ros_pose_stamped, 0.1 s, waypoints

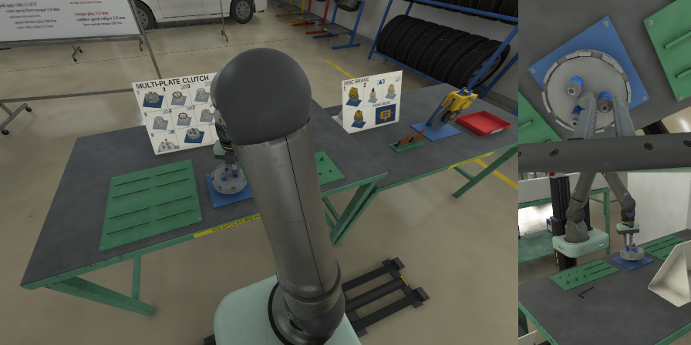R 487 45 90, 0 0 -100, -43 -90 0, 20. Base. Camera 6 124 626, 62 -22 -75, -34 -94 0
pose: {position: {x: 0.4871, y: 0.0447, z: 0.0902}, orientation: {x: -0.976, y: 0.219, z: -0.002, w: 0.000}}
gripper: {position: 0.0196}
base: {forward: 0.0000, left: 0.0000, turn_left: 0.000}

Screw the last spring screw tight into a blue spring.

pose: {position: {x: 0.4862, y: 0.0451, z: 0.0902}, orientation: {x: -0.905, y: 0.425, z: 0.001, w: 0.000}}
gripper: {position: 0.0000}
base: {forward: 0.0000, left: 0.0007, turn_left: 0.000}
